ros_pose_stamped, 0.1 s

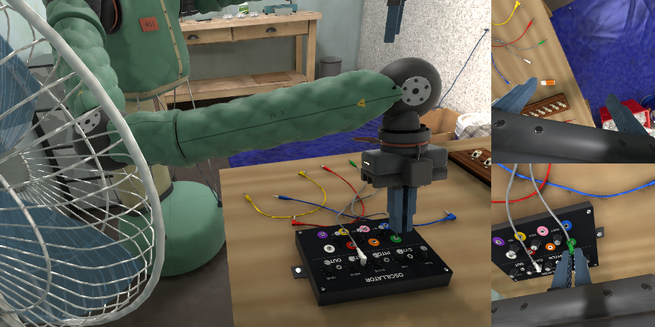R 988 -427 67, 15 -21 -97, 82 58 0, 7. L 900 -23 295, 0 0 -100, 0 100 0, 110. Camera 969 -866 409, -44 75 -50, 88 47 -7
right_pose: {position: {x: 0.9882, y: -0.4271, z: 0.0667}, orientation: {x: 0.456, y: 0.880, z: -0.060, w: 0.115}}
right_gripper: {position: 0.0066}
left_pose: {position: {x: 0.8996, y: -0.0228, z: 0.2945}, orientation: {x: 0.000, y: -1.000, z: -0.001, w: 0.001}}
left_gripper: {position: 0.1100}

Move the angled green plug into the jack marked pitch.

right_pose: {position: {x: 0.9870, y: -0.4323, z: 0.0851}, orientation: {x: 0.456, y: 0.880, z: -0.059, w: 0.117}}
right_gripper: {position: 0.0000}
left_pose: {position: {x: 0.8987, y: -0.0222, z: 0.2954}, orientation: {x: 0.000, y: -1.000, z: -0.001, w: 0.001}}
